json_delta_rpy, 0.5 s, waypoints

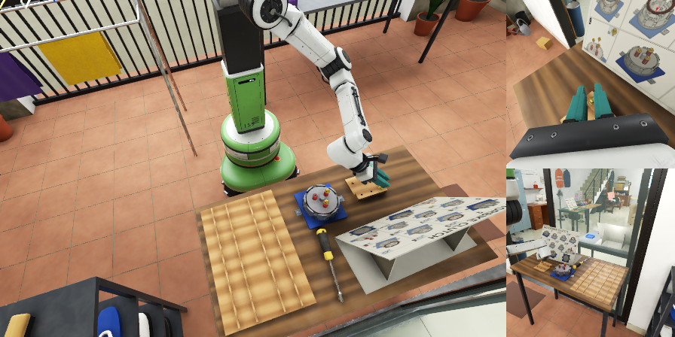R 737 311 67, 43 68 -60, 85 -53 0, 17. Base. Camera 1072 -222 884, -55 10 -83, 28 96 -7

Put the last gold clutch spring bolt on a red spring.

{"arm": {"position": {"x": 0.9, "y": 3.6, "z": -3.8}, "rotation": {"roll": 0.0, "pitch": -0.1, "yaw": 0.2}}, "base": {"forward": 0.1, "left": -0.4, "turn_left": 0.0}}
